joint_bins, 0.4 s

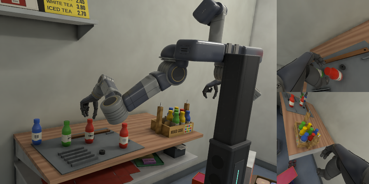R joints 92 66 -57 73 91 -97 -66, 373 -529 246, 0 0 -100, 74 67 0, 38, tips 15 21 124, 24 73 125, 7 73 125, -9 40 66, -21 39 60. L joints 74 59 -83 98 37 -72 41, 515 373 171, 0 0 -100, -94 -34 0, 41, tips 15 -19 124, 24 -75 126, 6 -75 125, -10 -40 66, -22 -39 59. Torso joints 699. Base. Camera -626 956 564, 77 -61 -19, -61 -79 8

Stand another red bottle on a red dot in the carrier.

128 128 128 128 128 128 128 101 128 128 128 128 128 128 128 128 128 128 128 128 128 128 128 128 128 128 127 128 129 127 109 128 128 128 128 128 128 128 128 128 128 128 128 128 128 128 128 128 128 128
